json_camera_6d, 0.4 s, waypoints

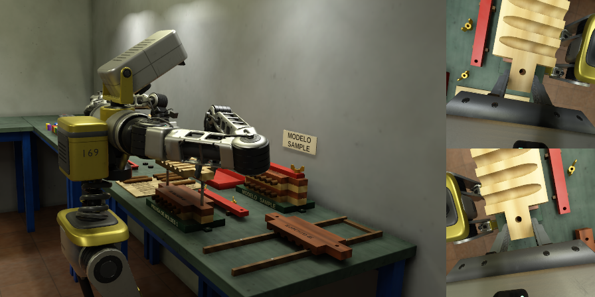R -57 77 1413, -23 83 50, 85 -8 52, 44. L -212 24 1659, 17 97 -15, -85 7 -52, 44. Base. Camera 1400, 3 -98 -19
{"right": {"position": [-0.057, 0.077, 1.413], "rotation": [-0.473, -0.546, 0.692, 0.851, -0.079, 0.519], "gripper": 0.044}, "left": {"position": [-0.212, 0.024, 1.659], "rotation": [0.491, -0.217, -0.844, -0.853, 0.074, -0.516], "gripper": 0.044}, "base": [0.000, 0.000, 0.000]}

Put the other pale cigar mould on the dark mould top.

{"right": {"position": [-0.057, 0.120, 1.421], "rotation": [-0.477, -0.551, 0.685, 0.848, -0.084, 0.523], "gripper": 0.030}, "left": {"position": [-0.214, 0.066, 1.668], "rotation": [0.495, -0.209, -0.844, -0.853, 0.071, -0.517], "gripper": 0.030}, "base": [0.000, 0.000, 0.000]}
